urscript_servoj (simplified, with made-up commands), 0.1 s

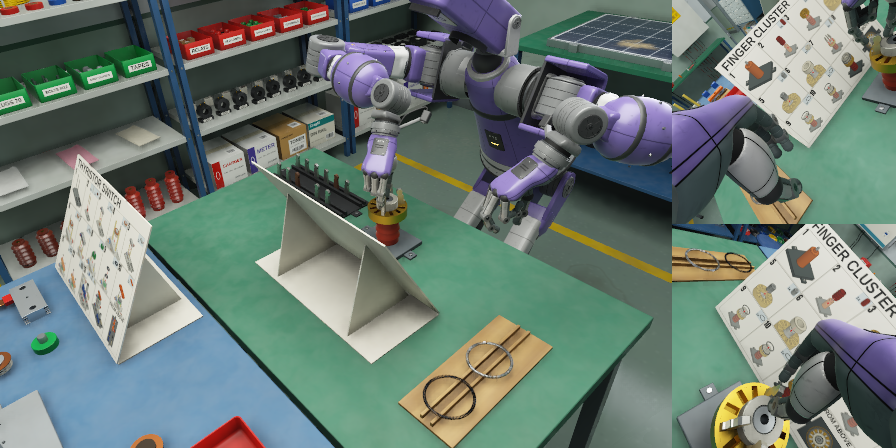R joints 138 29 -97 117 70 -68 65, 487 21 156, -1 -4 -100, 88 48 -3, 11, tips 15 28 124, 15 66 126, 6 43 69, -10 40 64. L joints 150 89 -97 124 94 -69 12, 440 305 204, 1 0 -100, -90 43 -1, 33, tips 15 -22 124, 24 -71 125, 6 -71 125, -10 -40 66. Torso joints 337. Base. Camera 1175 740 794, -49 -65 -58, -76 64 -7
right: servoj([2.4161, 0.5096, -1.6966, 2.0438, 1.2212, -1.1925, 1.1392])
right: rq_move(225)
right: set_thumb([0.015, 0.028, 0.124])
right: set_index([0.015, 0.066, 0.126])
right: set_middle([0.006, 0.043, 0.069])
right: set_ring([-0.010, 0.040, 0.064])
left: servoj([2.6119, 1.5595, -1.6983, 2.1685, 1.6458, -1.2123, 0.2025])
left: rq_move(166)
left: set_thumb([0.015, -0.022, 0.124])
left: set_index([0.024, -0.071, 0.125])
left: set_middle([0.006, -0.071, 0.125])
left: set_ring([-0.010, -0.040, 0.066])
set_torso([0.337])
set_base([0.000, 0.000, 0.0000])

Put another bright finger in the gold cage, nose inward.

right: servoj([2.4613, 0.5525, -1.6365, 2.0303, 1.3353, -1.1990, 1.0038])
right: rq_move(224)
right: set_index([0.015, 0.065, 0.126])
right: set_middle([0.007, 0.043, 0.071])
right: set_ring([-0.010, 0.040, 0.065])
left: servoj([2.6123, 1.5588, -1.6979, 2.1699, 1.6452, -1.2130, 0.2046])
